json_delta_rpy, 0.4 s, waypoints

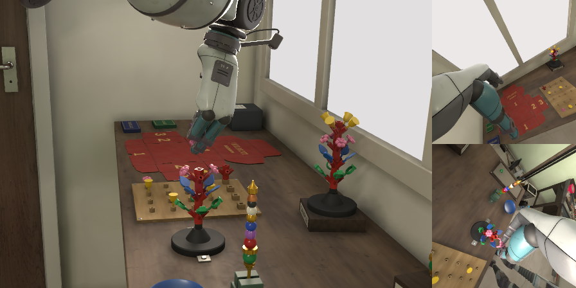R 678 -247 200, -27 48 -83, -21 -87 -44, 5, tips 21 38 153, 24 73 155, 9 55 79. L 611 251 537, 0 0 -100, -100 0 0, 119, tips 22 14 152, 30 -130 154, 6 -130 154. Camera 481 -1182 463, 23 93 -27, 97 -24 2

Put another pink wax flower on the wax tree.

{"right": {"position": {"x": 4.5, "y": -57.6, "z": -6.3}, "rotation": {"roll": 8.2, "pitch": -1.4, "yaw": 6.3}, "grip": 0.00, "thumb": {"thumb_x": 1.0, "thumb_y": 12.0, "thumb_z": -3.7}, "index": {"index_x": 1.8, "index_y": -11.8, "index_z": -4.1}, "middle": {"middle_x": 0.0, "middle_y": 0.0, "middle_z": -0.1}}, "left": {"position": {"x": 0.2, "y": 0.5, "z": 0.2}, "rotation": {"roll": 0.2, "pitch": 0.0, "yaw": 0.0}}}
